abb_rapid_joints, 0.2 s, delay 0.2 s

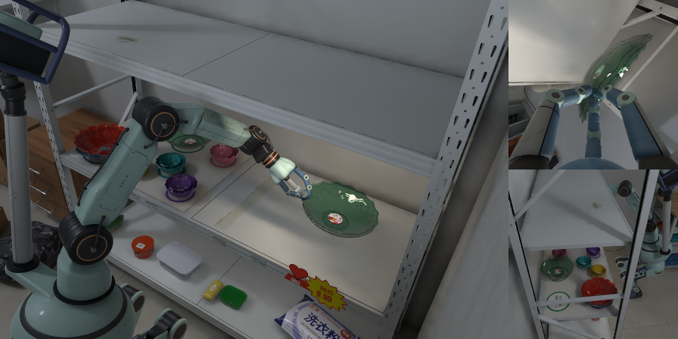R joints 24 22 88 -62 45 103, 530 -404 197, 11 -79 -60, 7 -59 80, 0, tips 0 -11 145, 5 5 146, -5 5 146. Torso joints 23. Base. Camera -508 -818 1070, 70 42 -58, 53 -85 4
MoveAbsJ [23.5,22.3,88.2,-62.4,45.2,103.3], vmax, fine, tool0;
g_MoveTo 0.5;
Set_thumb [0.0,-10.7,145.4];
Set_index [5.1,4.8,145.5];
Set_middle [-5.0,4.9,146.4];
Set_torso [23.0];
Set_base [0.0,0.0,0.0];

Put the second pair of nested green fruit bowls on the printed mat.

MoveAbsJ [13.5,17.9,94.9,-67.2,46.1,108.3], vmax, fine, tool0;
g_MoveTo 23.3;
Set_thumb [0.0,10.9,131.8];
Set_index [-19.8,-11.3,123.0];
Set_middle [21.8,-13.1,122.2];
Set_base [0.0,0.1,0.0];
